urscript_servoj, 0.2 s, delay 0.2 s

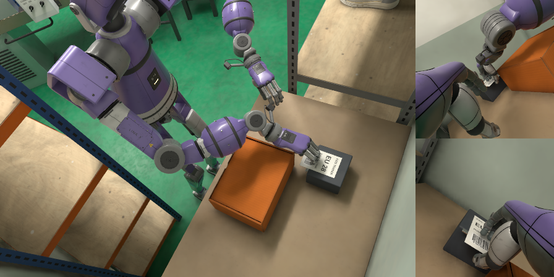R joints 52 10 -63 75 -13 -59 70, 593 12 84, 40 0 -92, 92 0 40, 36, tips 15 21 125, 21 72 125, 4 72 125, -13 72 122. L joints 46 70 -79 123 -31 -23 91, 399 147 121, 44 -27 -86, -69 51 -51, 66, tips 15 -6 125, 21 -87 126, 4 -87 125, -13 -88 121. Torso joints 536. Base. Camera 710 -433 1063, -41 32 -85, 85 47 -23
servoj([0.9029, 0.1774, -1.1078, 1.3046, -0.2206, -1.0274, 1.2250]) # right
rq_move(160) # right
set_thumb([0.015, 0.021, 0.125]) # right
set_index([0.021, 0.072, 0.125]) # right
set_middle([0.004, 0.072, 0.125]) # right
set_ring([-0.013, 0.072, 0.122]) # right
servoj([0.8091, 1.2233, -1.3866, 2.1484, -0.5351, -0.3947, 1.5873]) # left
rq_move(80) # left
set_thumb([0.015, -0.006, 0.125]) # left
set_index([0.021, -0.087, 0.126]) # left
set_middle([0.004, -0.087, 0.125]) # left
set_ring([-0.013, -0.088, 0.121]) # left
set_torso([0.536])
set_base([0.000, 0.000, 0.0000])

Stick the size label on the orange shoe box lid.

servoj([0.9071, 0.1773, -1.1052, 1.3085, -0.2149, -1.0322, 1.2187]) # right
rq_move(202) # right
set_thumb([0.015, 0.031, 0.125]) # right
set_index([0.021, 0.065, 0.125]) # right
set_middle([0.004, 0.062, 0.125]) # right
set_ring([-0.013, 0.063, 0.122]) # right
rq_move(79) # left
set_ring([-0.013, -0.087, 0.121]) # left
